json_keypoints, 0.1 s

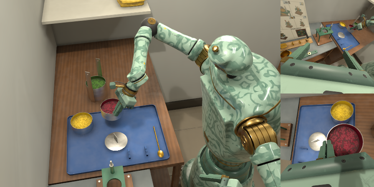R 571 -129 127, 53 13 -84, 23 -97 -1, 2. L 390 404 305, 62 -56 -55, -62 -78 8, 110. Base. Camera 623 749 1112, -13 -70 -70, -98 20 -2
{"right": {"points": [506.9, -145.4, 227.0, 568.3, -118.6, 126.8, 573.4, -140.2, 126.6]}, "left": {"points": [315.6, 471.1, 370.6, 349.8, 353.5, 310.4, 431.0, 454.4, 299.6]}, "base": [0.0, 0.0, 0.000]}

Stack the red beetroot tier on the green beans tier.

{"right": {"points": [495.7, -165.7, 251.5, 557.5, -140.5, 151.3, 562.0, -160.2, 151.1]}, "left": {"points": [315.0, 470.6, 370.4, 349.2, 353.1, 310.2, 430.4, 454.0, 299.4]}, "base": [-0.1, 0.0, 0.000]}
